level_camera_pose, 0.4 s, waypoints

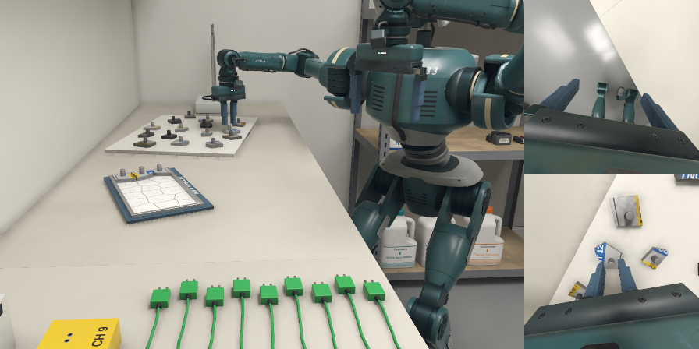R -114 337 1606, -1 100 -1, -77 -1 -64, 24. L 228 165 877, 0 100 0, -75 0 66, 110. Base. Camera 391, 0 31 95, 100 0 0
R472584652499600499423499436024 L557541469500600500425500566110 B500500500

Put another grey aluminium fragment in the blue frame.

R471589652499600499423499436025
